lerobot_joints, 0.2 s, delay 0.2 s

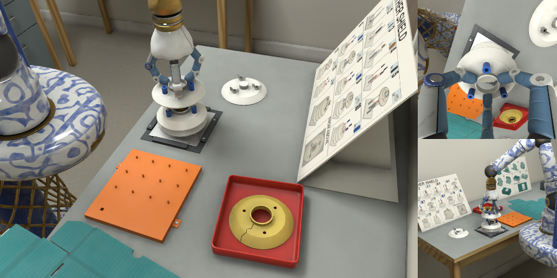R joints 28 22 60 120 -24 51 49, 401 148 115, 1 0 -100, 100 -5 1, 39, tips 0 -28 132, 23 14 132, -24 14 132. Torso joints 526. Base. Camera 729 -473 614, -28 67 -69, 94 34 -6
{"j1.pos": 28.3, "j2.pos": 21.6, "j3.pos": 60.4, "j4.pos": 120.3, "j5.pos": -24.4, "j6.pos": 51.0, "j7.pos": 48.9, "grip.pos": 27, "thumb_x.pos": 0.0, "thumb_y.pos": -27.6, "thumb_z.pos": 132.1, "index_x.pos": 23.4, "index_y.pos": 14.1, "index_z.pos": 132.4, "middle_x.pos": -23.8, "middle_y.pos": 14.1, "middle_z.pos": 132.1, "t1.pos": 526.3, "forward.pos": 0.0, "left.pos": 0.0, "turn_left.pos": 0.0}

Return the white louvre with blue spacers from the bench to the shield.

{"j1.pos": 27.7, "j2.pos": 21.8, "j3.pos": 59.8, "j4.pos": 120.9, "j5.pos": -25.2, "j6.pos": 49.9, "j7.pos": 49.7, "grip.pos": 17, "thumb_x.pos": 0.0, "thumb_y.pos": -24.6, "thumb_z.pos": 131.0, "index_x.pos": 19.2, "index_y.pos": 10.9, "index_z.pos": 130.2, "middle_x.pos": -20.0, "middle_y.pos": 11.9, "middle_z.pos": 130.3, "t1.pos": 526.3, "forward.pos": 0.1, "left.pos": -0.1, "turn_left.pos": 0.0}
